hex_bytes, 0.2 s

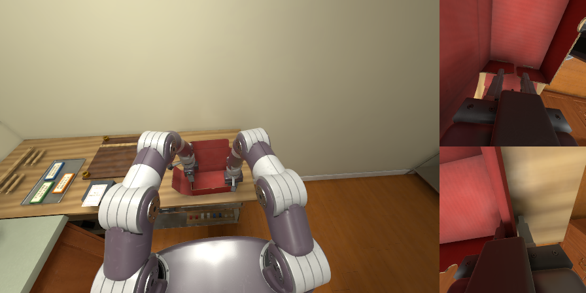R 73 828 454, 2 100 1, 99 -3 12, 25. L -155 767 479, -1 100 2, 13 2 -99, 38. Base. Camera 845, 0 74 67, 100 0 0

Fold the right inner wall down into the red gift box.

7FB7FE7F4800800800BCF800800800800800800955800800800
